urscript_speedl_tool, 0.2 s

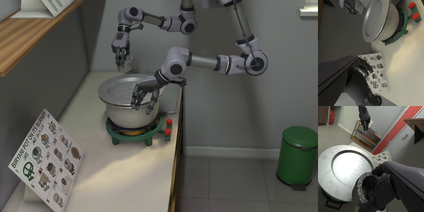R -203 755 1759, 0 100 0, -30 0 -95, 83, tips 14 -2 125, 25 97 126, 5 96 125, -12 43 56, -28 40 51. L -93 741 1240, -40 77 -50, 64 -16 -76, 64, tips 15 -7 124, 24 -86 125, 5 -86 125, -11 -40 66, -27 -38 59. Base. Camera 1122, -2 51 86, 100 4 0

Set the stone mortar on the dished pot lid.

speedl(in_tool([0.000, 0.000, 0.000, 0.00, 0.00, 0.00]), a=5) # right
rq_move(74) # right
set_thumb([0.000, 0.000, 0.000]) # right
set_index([0.000, 0.000, 0.000]) # right
set_middle([0.000, 0.000, 0.000]) # right
set_ring([0.000, 0.000, 0.000]) # right
set_little([0.000, 0.000, 0.000]) # right
speedl(in_tool([0.000, 0.000, 0.000, 0.00, 0.00, 0.00]), a=5) # left
rq_move(84) # left
set_thumb([0.000, 0.000, 0.000]) # left
set_index([0.000, 0.000, 0.000]) # left
set_middle([0.000, 0.000, 0.000]) # left
set_ring([0.000, 0.000, 0.000]) # left
set_little([0.000, 0.000, 0.000]) # left
set_base([-0.092, 0.191, 0.47])
